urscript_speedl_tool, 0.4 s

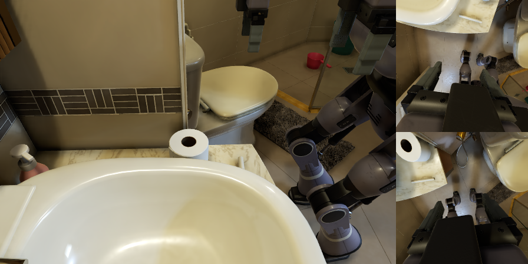R 142 326 731, 0 100 0, -3 0 100, 94. L 276 236 469, 0 100 0, -3 0 100, 94. Camera 630, 0 68 74, 100 0 0

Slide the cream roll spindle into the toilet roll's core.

speedl(in_tool([0.000, 0.000, 0.108, 0.00, 0.00, 0.00]), a=5) # right
rq_move(0) # right
speedl(in_tool([0.000, 0.000, 0.108, 0.00, 0.00, 0.00]), a=5) # left
rq_move(0) # left
